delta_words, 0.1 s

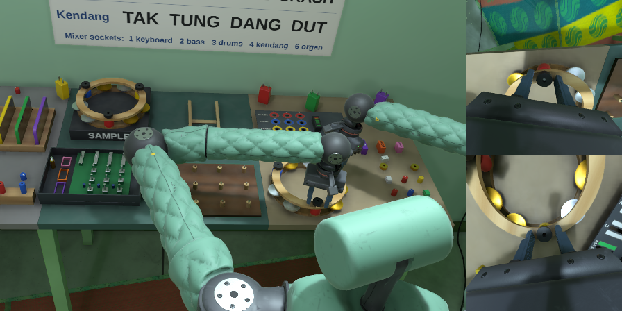R 428 1116 1226, -17 98 -13, -61 0 79, 42. L 359 1120 1060, 0 100 0, -98 0 21, 42. Base. Camera 1166, 7 67 74, 100 -10 0

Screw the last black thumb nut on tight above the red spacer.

R up 7 L left 1 up 6 B500500500
